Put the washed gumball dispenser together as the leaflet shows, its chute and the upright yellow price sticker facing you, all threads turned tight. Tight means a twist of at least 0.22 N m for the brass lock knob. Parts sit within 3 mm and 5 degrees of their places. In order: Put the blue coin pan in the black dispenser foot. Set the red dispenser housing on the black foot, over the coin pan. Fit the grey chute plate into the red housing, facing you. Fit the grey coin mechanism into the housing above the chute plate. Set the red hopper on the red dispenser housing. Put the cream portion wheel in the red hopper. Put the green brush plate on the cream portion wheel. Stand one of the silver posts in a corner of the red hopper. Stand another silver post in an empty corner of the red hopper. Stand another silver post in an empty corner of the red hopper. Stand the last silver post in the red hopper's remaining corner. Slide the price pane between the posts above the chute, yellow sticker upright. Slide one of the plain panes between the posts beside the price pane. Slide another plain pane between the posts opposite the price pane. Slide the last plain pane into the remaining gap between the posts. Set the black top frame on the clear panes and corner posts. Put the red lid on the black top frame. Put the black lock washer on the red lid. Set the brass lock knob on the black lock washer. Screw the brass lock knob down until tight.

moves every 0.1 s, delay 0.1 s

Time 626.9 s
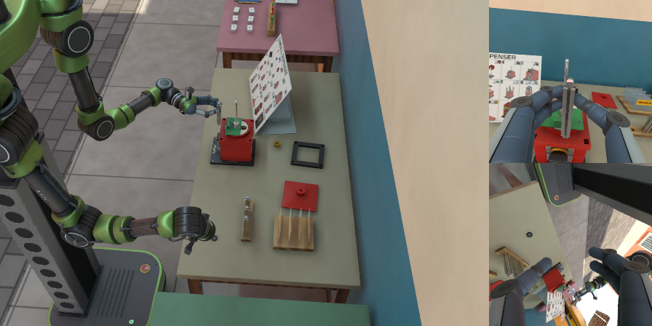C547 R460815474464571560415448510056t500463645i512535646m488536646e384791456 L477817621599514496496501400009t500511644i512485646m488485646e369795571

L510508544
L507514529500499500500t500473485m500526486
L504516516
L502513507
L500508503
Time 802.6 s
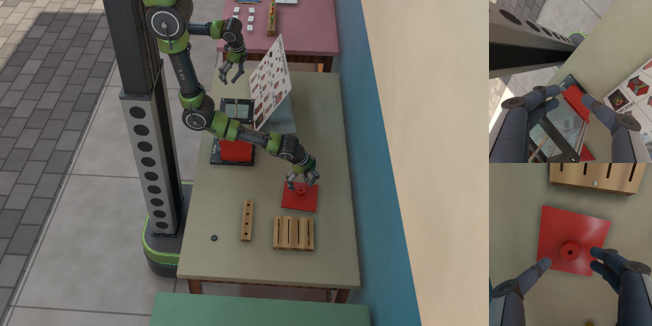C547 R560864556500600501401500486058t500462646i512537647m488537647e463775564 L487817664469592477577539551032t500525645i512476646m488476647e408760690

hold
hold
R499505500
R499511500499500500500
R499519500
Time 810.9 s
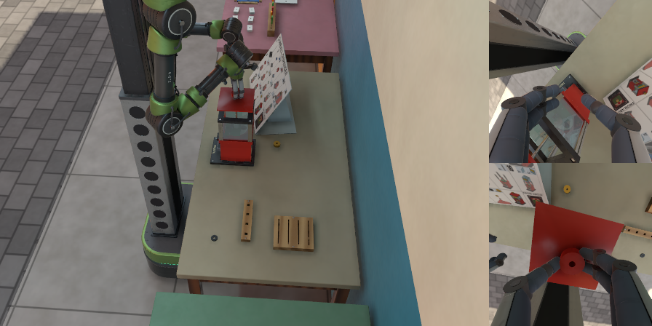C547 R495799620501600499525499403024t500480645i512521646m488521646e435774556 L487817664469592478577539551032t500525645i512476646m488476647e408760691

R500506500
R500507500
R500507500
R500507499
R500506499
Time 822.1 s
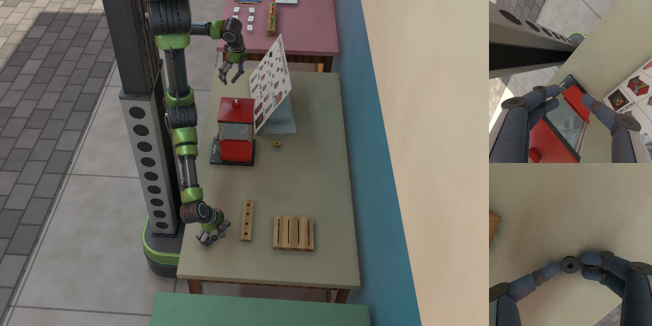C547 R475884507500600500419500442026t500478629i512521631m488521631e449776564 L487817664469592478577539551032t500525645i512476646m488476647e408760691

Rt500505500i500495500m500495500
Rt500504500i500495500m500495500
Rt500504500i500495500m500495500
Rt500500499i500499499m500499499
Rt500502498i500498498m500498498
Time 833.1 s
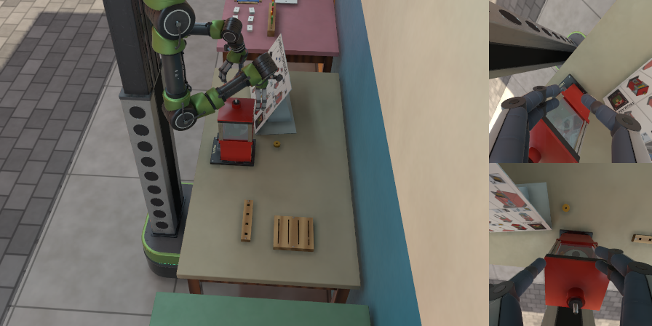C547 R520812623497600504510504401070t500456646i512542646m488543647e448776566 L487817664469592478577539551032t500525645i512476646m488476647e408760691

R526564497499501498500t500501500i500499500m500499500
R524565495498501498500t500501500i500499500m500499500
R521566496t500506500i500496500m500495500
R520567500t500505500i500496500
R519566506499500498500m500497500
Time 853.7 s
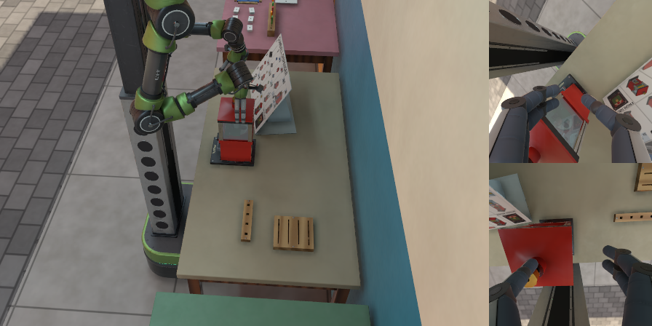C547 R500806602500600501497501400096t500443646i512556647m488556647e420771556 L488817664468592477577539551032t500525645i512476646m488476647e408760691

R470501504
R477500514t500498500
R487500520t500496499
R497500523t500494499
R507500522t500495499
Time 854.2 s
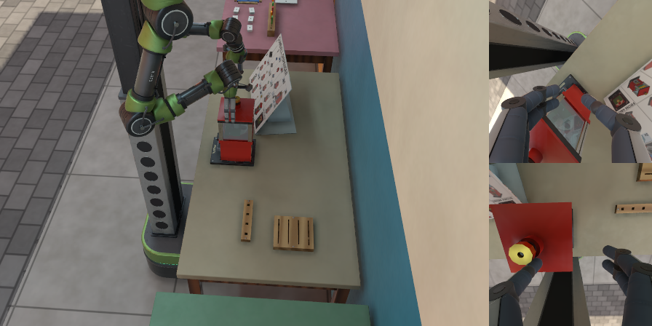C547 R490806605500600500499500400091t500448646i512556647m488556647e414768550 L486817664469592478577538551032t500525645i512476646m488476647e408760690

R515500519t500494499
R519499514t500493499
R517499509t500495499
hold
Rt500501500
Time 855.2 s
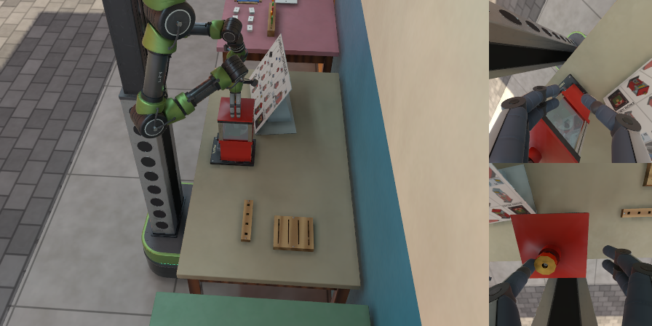C547 R495806611500600500499500400098t500441645i512556647m488556647e423771551 L487817664469592478577539551032t500525645i512476646m488476647e408760691

R505500498t500503500
R507500497
R507500496
R507500495
R506500494t500504501
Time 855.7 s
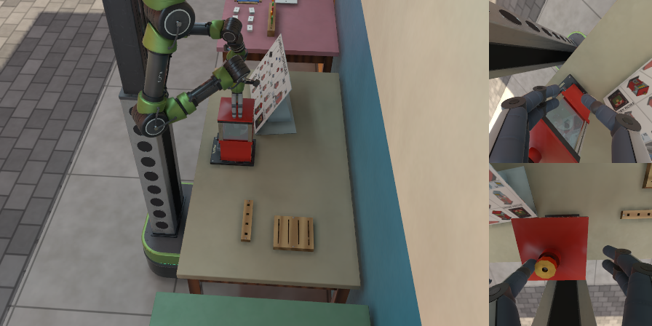C547 R497806611500600500499500400098t500441645i512556647m488556647e424771552 L487817664469592477577539551032t500525645i512476646m488476647e408760691

R506500493t500505501
R506500492t500506501
R505500492
R503500491t500507501
R502500491t500508501
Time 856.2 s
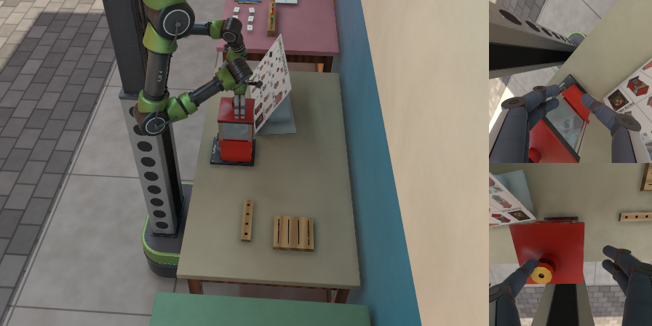C547 R499806609500600500499500400099t500440645i512556647m488556647e424772554 L487817664469592477577539551032t500525645i512476646m488476647e408760691

R501500491
R499500490t500508502
R498500490t500508502
R496500490
R495500491
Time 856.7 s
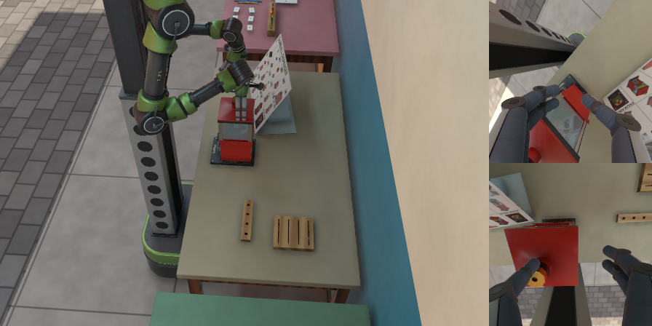C547 R501806605500600500498500400094t500445646i512556647m488556647e423772555 L487817664469592477577539551032t500525645i512476646m488476647e408760691

R494500492t500503500
R493500493t500501499
R493500493t500499499
R493500494t500497499
R492500495t500496499
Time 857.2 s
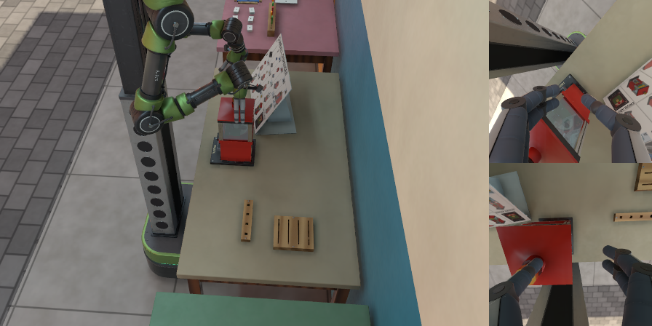C547 R499806602500600500498500400090t500449646i512556647m488556647e420771556 L487817664469592478577539551032t500525645i512476646m488476647e408760690

R491500496t500496500
R490500497t500495500
R490500498t500495500
R491500499t500494499
R491500500t500494499
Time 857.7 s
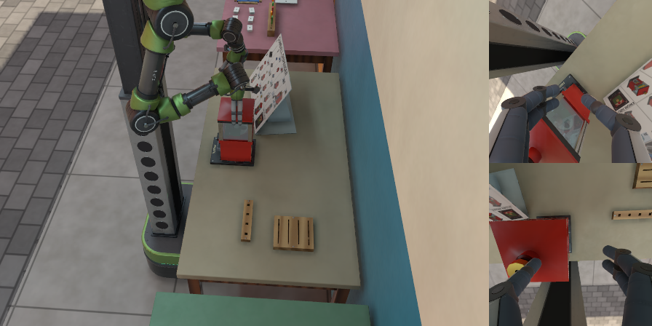C547 R496806601500600500498500400093t500446646i512556647m488556647e417770555 L487817664469592478577539551032t500525645i512476646m488476647e408760690

R491500502t500494499
R490499503t500494499
R491499504t500493499
R491499505
R492500506t500492498
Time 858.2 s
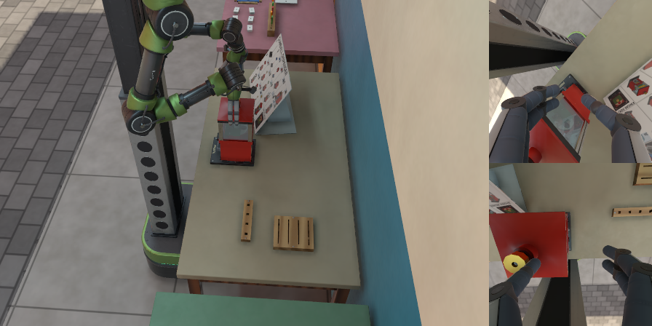C547 R493806601500600500499500400093t500445646i512556647m488556647e414768553 L487817664469592478577539551032t500525645i512476646m488476647e408760690

R493500507
R494500508t500491498
R495499508
R497499509
R498499510t500492499
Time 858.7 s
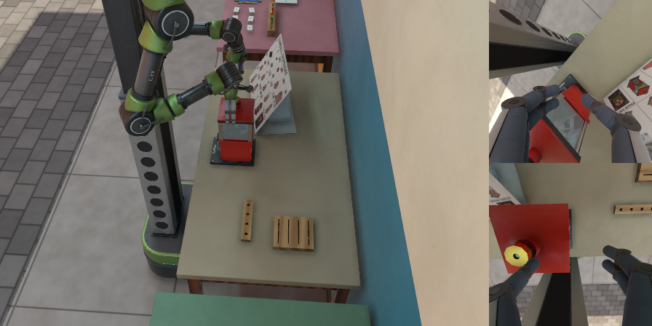C547 R490807603500600500499500400096t500443645i512556647m488556647e414768551 L487817664469592478577538551032t500525645i512476646m488476647e408760690

R499499510
R500499510
R502500510
R503500509t500497499
R503500509
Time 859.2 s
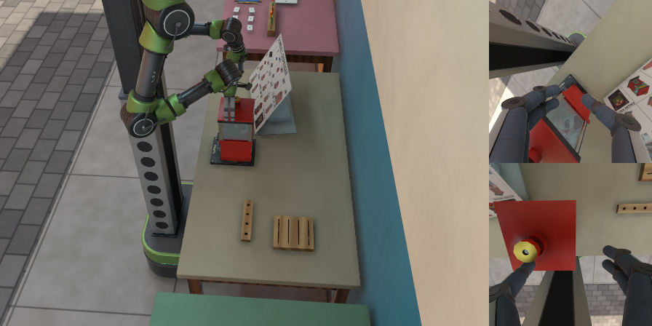C547 R490806606500600500500500400102t500437645i512556647m488556647e415768549 L487817664469592478577538551032t500525645i512476646m488476647e408760691

R503499508t500502500
R503499507t500503500
R504500506t500505501
R505500505
R506500505t500504501
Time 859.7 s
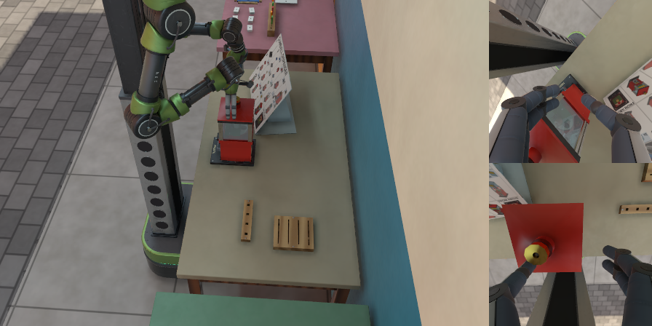C547 R491806609500600500499500400099t500440645i512556647m488556647e418769548 L487817664469592478577539551032t500525645i512476646m488476647e408760691

R507500504t500503501
R509500503t500503501
R510500502
R510500501
R509500500t500504500
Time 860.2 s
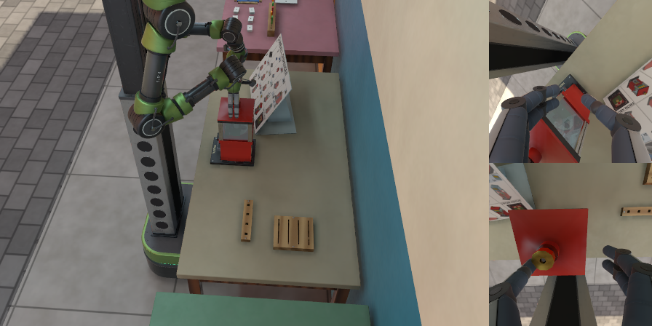C547 R494806611500600500499500400097t500441646i512556647m488556647e421770550 L487817664469592477577539551032t500525645i512476646m488476647e408760691

R508500499
R508500497
R508500496t500505501
R508500495
R508500494t500506501
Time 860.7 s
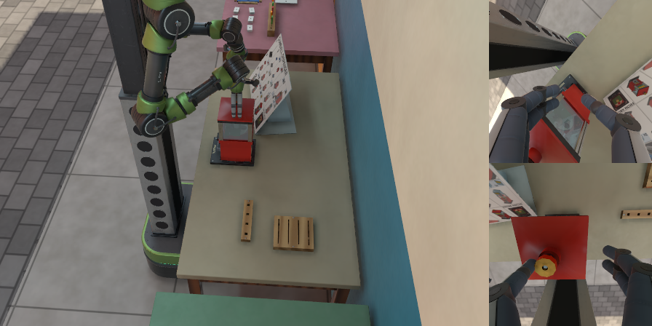C547 R496806611500600500500500400098t500440645i512556647m488556647e423771552 L487817664469592477577539551032t500525645i512476646m488476647e408760691

R507500493t500507501
R506500492t500507501
R504500492t500507501
R502500492
R501500491t500507501
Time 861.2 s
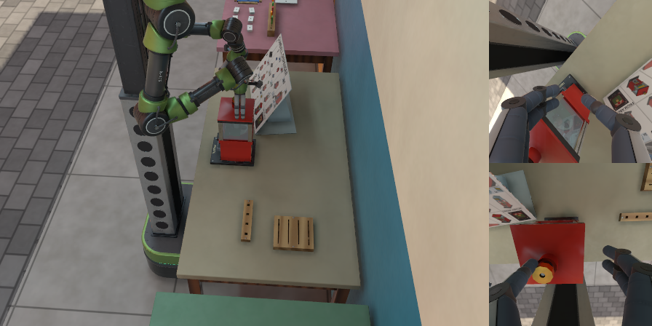C547 R499806609500600500499500400097t500441645i512556647m488556647e424772554 L487817664469592477577539551032t500525645i512476646m488476647e408760691

R501501490t500508501
R500501489
R499501489t500509501
R497500489
R495500490
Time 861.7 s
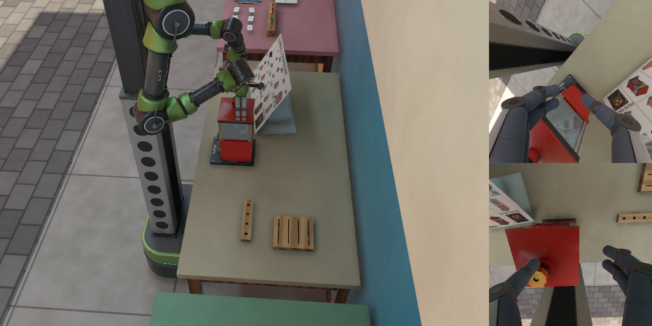C547 R501806606500600500498500400093t500446646i512556647m488556647e423772555 L487817664469592477577539551032t500525645i512476646m488476647e408760691

R494500491
R494500492t500502500
R493500493t500499500
R492500493t500498500
R490500493t500499500
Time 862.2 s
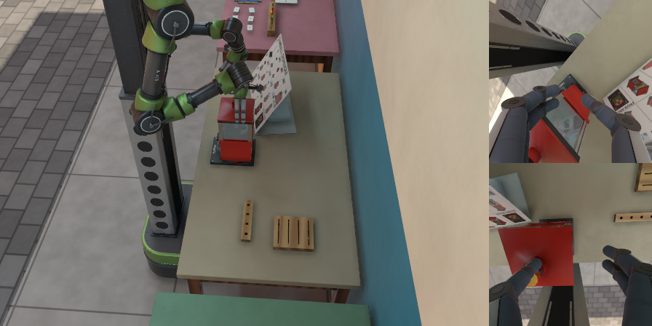C547 R500806603500600500498500400092t500446646i512556647m488556647e421771556 L487817664469592477577539551032t500525645i512476646m488476647e408760690

R488500494t500499500
R487499495
R485499496
R498499500500499500500
R499499502500497500500t500500499
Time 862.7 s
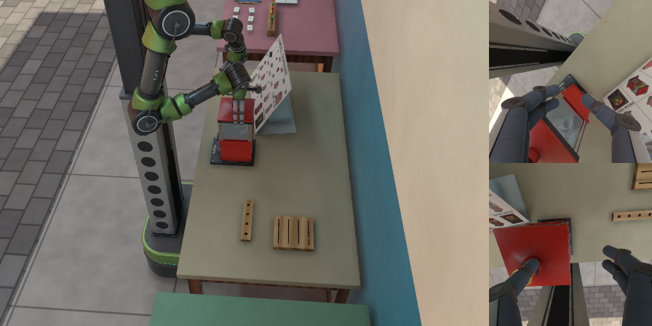C547 R499807601501600500495500400095t500444646i512556647m488556647e418770555 L488817664468592478577539551032t500525645i512476646m488476647e408760691

hold
hold
R499500500501498501500t500498500
hold
R499500500501497501500t500497500
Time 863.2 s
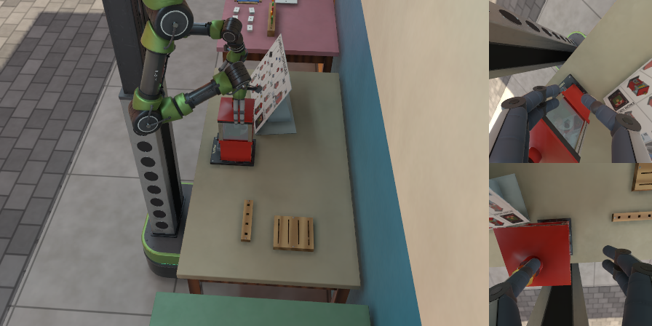C547 R499806601501600500497500400094t500445645i512556647m488556647e419770556 L487817664469592478577539551032t500525645i512476646m488476647e408760691

R500499498
R501499498501498501500t500497500
R504498500t500497500
R506498507501499501500
R506499521
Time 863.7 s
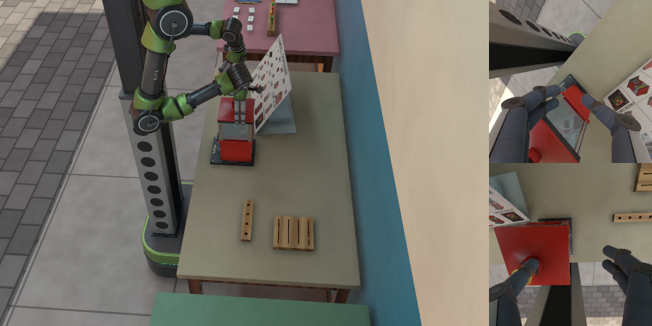C547 R500806601500600501499501400097t500442646i512556647m488556647e420771557 L487817664469592478577539551032t500525645i512476646m488476647e408760690

R503499534500497501500t500501500
R497500537500490501500
R491499534500483501500
R489500526500480500500
R489499519501481500500
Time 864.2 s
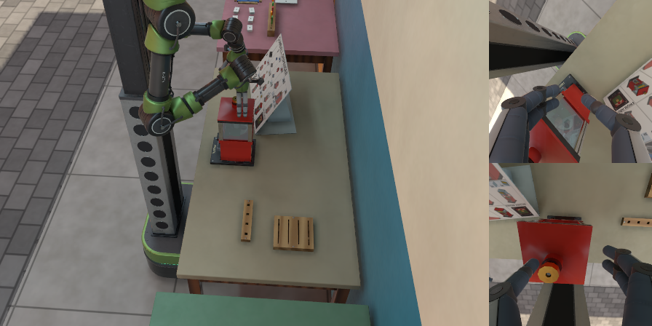C547 R500806613498600500510500400096t500443646i512556647m488556647e428773556 L487817664469592478577539551032t500525645i512476646m488476647e408760691

R491500514501482500500
R492499511501483500500
R493500511500483500500
R493500510500484500500
R495500508500488500500
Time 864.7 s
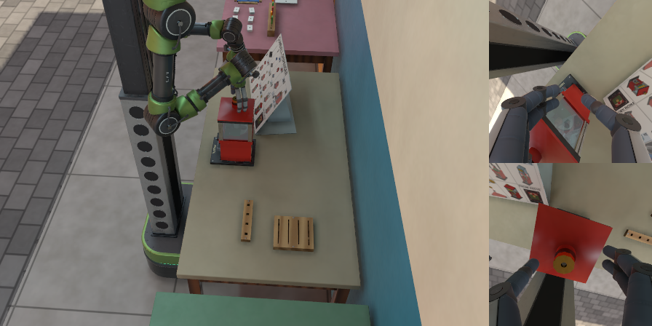C547 R496806618499600500534501406096t500443646i512556647m488556647e433774556 L487817664469592478577539551032t500525645i512476646m488476647e408760691

R496499505500492500500
hold
hold
hold
R500500500
hold
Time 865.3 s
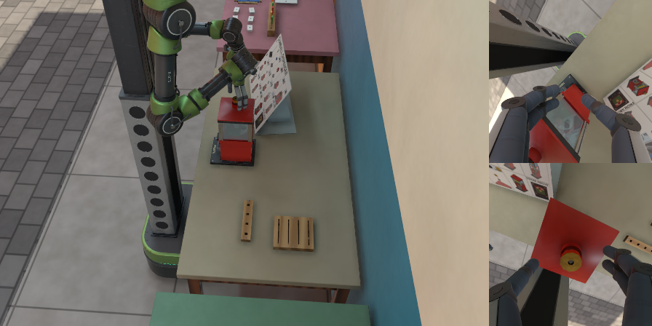C547 R495806620499600500542501409096t500443646i512556647m488556647e435774557 L487817664469592478577539551032t500525645i512476646m488476647e408760691

hold
Rt500505500i500494500m500494500
R501500499t500511500i500488500m500488500
Rt500511500i500488500m500488500
Rt500511500i500488500m500488500
Rt500511500i500488500m500488500
Rt500512500i500488500m500488500
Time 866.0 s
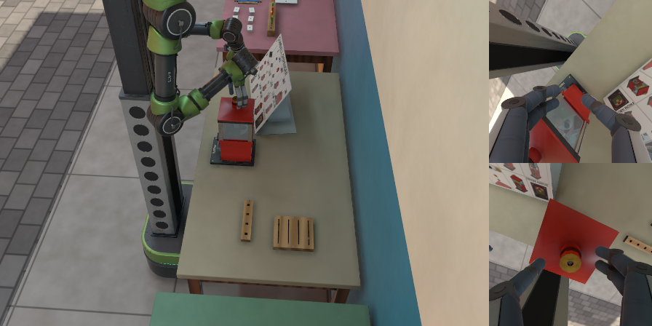C547 R495806620499600500542501409072t500455646i512543647m488543646e435774557 L487817664469592478577539551032t500525645i512476646m488476647e408760691

Rt500512500i500488500m500488500
Rt500512500i500488500m500488500
Rt500513500i500488500m500488500
Rt500513500i500488500m500488500
hold
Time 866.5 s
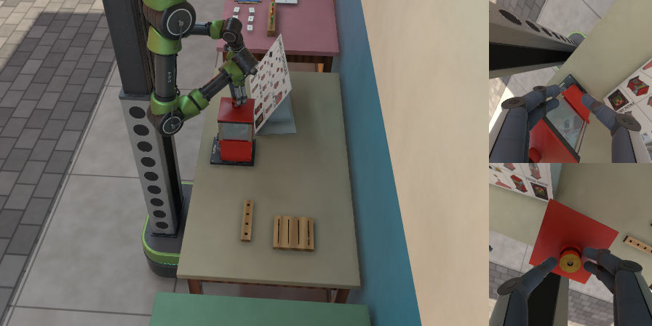C547 R496806620499600500542501409035t500473646i512525647m488525647e435774557 L487817664469592478577539551032t500525645i512476646m488476647e408760691

Rt500508497i500494498m500494498
Rt500519491i500488495m500487495
R500500499500501500500t500529484i500480491m500478490
R500500499500507500500t500531483i500479490m500477489
R500499499500515500500t500531483i500477490m500476489
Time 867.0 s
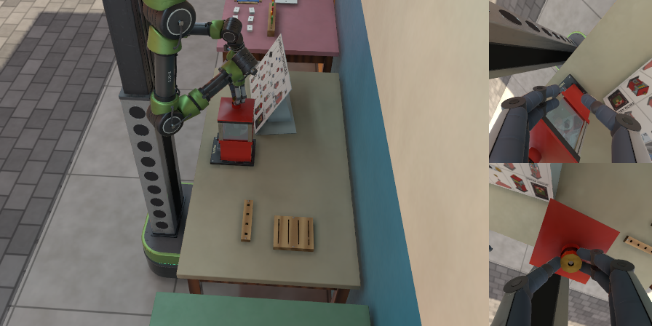C547 R495806620499600500542501409021t500480645i512518646m488518646e435774557 L487817664469592477577539551032t500525645i512476646m488476647e408760691

R500499498500521500500t500530484
R500499498500523500500
R500499498500524500500
R500499499500524500500
R500498498501520500500
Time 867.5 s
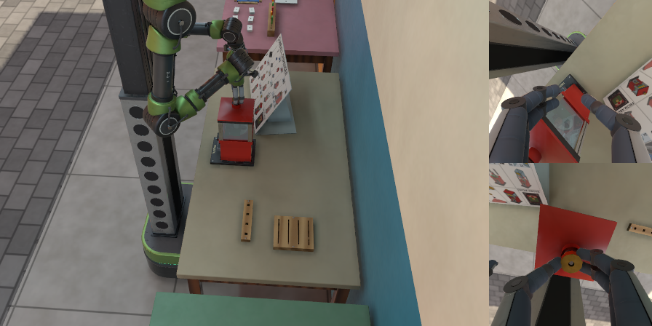C547 R495806620499600500520500402020t500481644i512517645m488518646e432774554 L487817664469592477577539551032t500525645i512476646m488476647e408760691

R500498498501516500500
R500499498501512500500
R500499499500510500500
R500499499500509500500
R500498499500510500500
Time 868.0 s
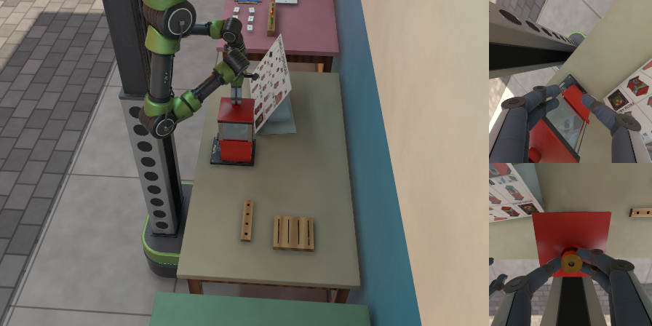C547 R495806620498600501499500400020t500481644i512517645m488518646e430773552 L487817664469592477577539551032t500525645i512476646m488476647e408760691

R499498498500514500500
R499499498500518500500
R499499499500522500500
R499499499500523500500
R499498499500518499500
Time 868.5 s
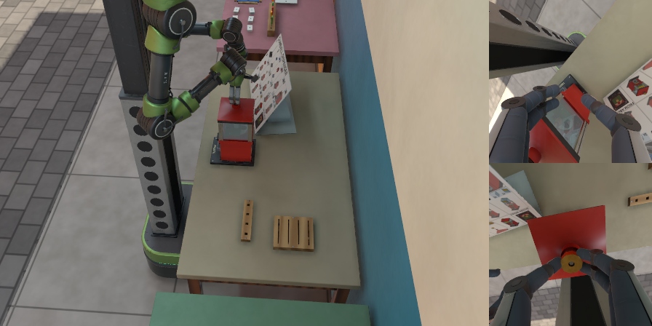C547 R496806620498600500481500402020t500481644i512517645m488518646e429772550 L487817664469592477577539551032t500525645i512476646m488476647e408760691

hold
hold
hold
hold
hold
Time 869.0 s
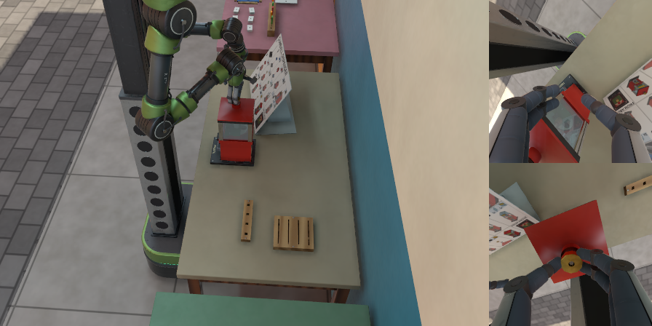C547 R496806620499600500466500406020t500481644i512517645m488518646e428772548 L487817664469592478577539551032t500525645i512476646m488476647e408760690

Rt500516494i500488496m500487496
Rt500499500i500499500m500499500
Rt500499500i500501500m500501500
Rt500498500i500503500m500502500
Rt500498500i500504500m500503500
Rt500494500i500508500m500508500
Rt500492500i500509500
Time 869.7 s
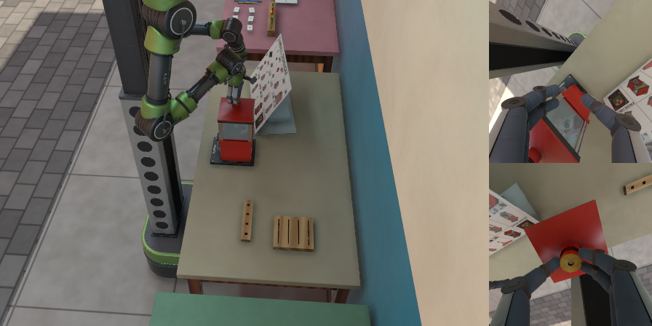C547 R495806620499600500466500406027t500477645i512521646m488521646e428771547 L487817664469592478577539551032t500525645i512476646m488476647e408760690

Rt500494500i500506500m500506500
hold
hold
R500500499500498500500
R500500499500494500500
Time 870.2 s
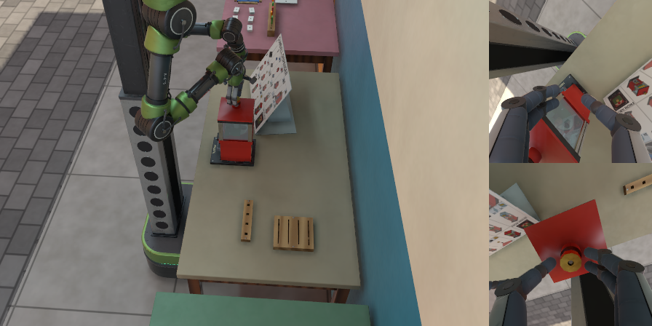C547 R495806620499600500466500406042t500470645i512528646m488528646e428771547 L487817664469592478577539551032t500525645i512476646m488476647e408760691

R500500499500490500500
R500500500500487500500
R500500500500486500500
R500500500500486500500
R500499500501486500500
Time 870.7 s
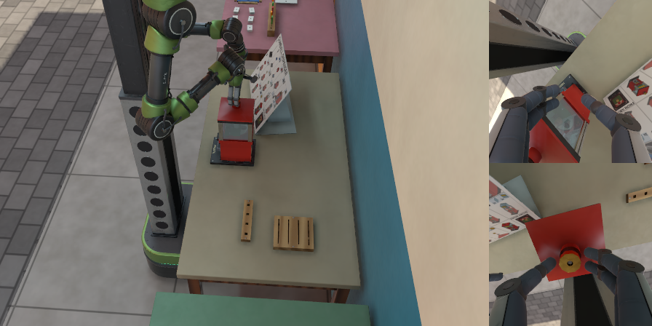C547 R495806620499600500479500402042t500470645i512528646m488529646e428772549 L487817664469592478577539551032t500525645i512476646m488476647e408760691

R500499500501487500500
R500499500500487500500
R500500500500487500500
R499500500500486500500
R499500499500486500500
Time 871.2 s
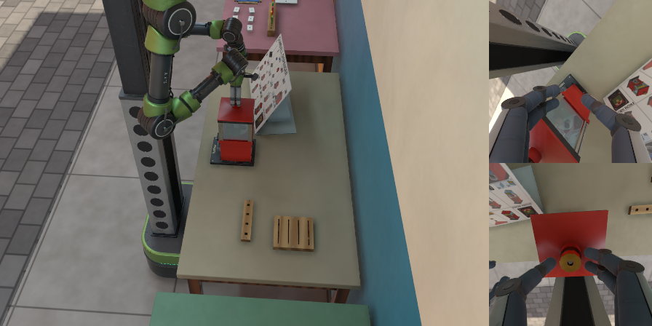C547 R495806620499600500497500400042t500470645i512528646m488529646e429772551 L487817664469592478577539551032t500525645i512476646m488476647e408760691

R500499499500486500500
R500499499500486500500
R500499500500486500500
R499500500500486500500
R500500500500486500500
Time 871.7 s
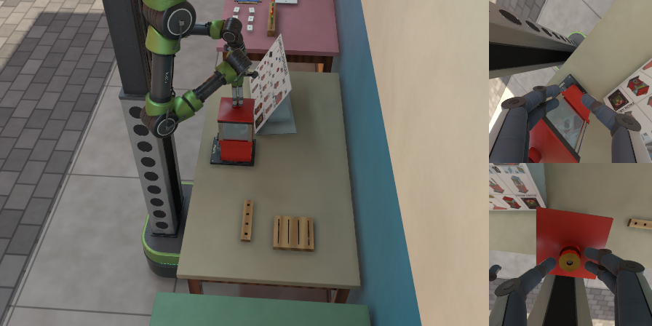C547 R495806620499600500517500401042t500470645i512528646m488529646e431773553 L487817664469592478577539551032t500525645i512476646m488476647e408760691

R500500500500487500500
R500500499500487500500
R499500499500487500500
R499499499500488500500
hold
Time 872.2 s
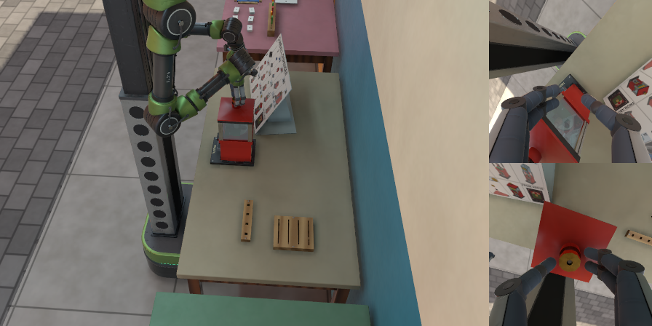C547 R495806620500600500534500406042t500470645i512528646m488529646e433774555 L487817664469592478577539551032t500525645i512476646m488476647e408760691

R500499500
hold
hold
hold
R499501500t500507500i500493500m500492500
R500501501t500511500i500489500m500489500
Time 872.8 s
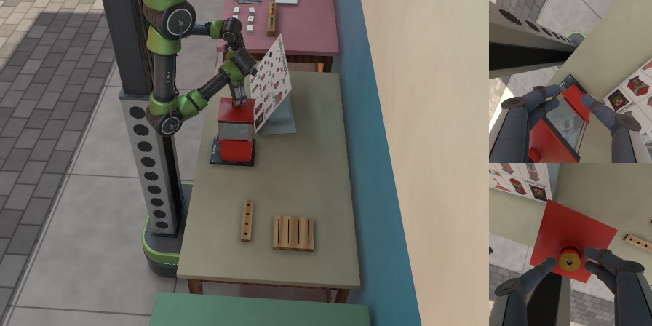C547 R495806620500600500539500408042t500470645i512528646m488528646e434774556 L487817664469592478577539551032t500525645i512476646m488476647e408760691

Rt500511500i500489500m500489500
R500501501t500505500i500497500m500497500
Rt500507497i500497498m500496498
R500501499500501500500t500518491i500487494m500487494
R500500499500507500500t500528484i500477490m500478490
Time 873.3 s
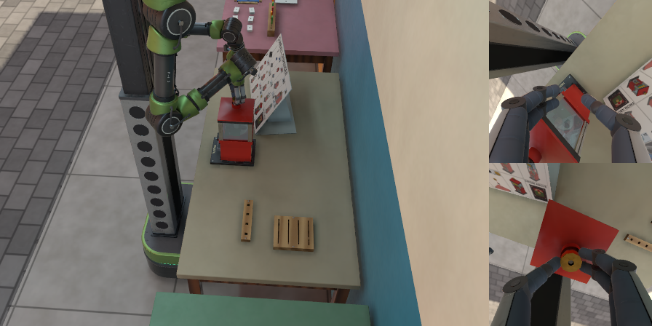C547 R495806620500600500539500408023t500479645i512520646m488519646e435774556 L487817664469592478577539551032t500525645i512476646m488476647e408760691

R500500499500515500500
R500499499500520500500t500528486i500477491m500478491
R500499499500523500500
R500499499501524500500
R500499499501524500500
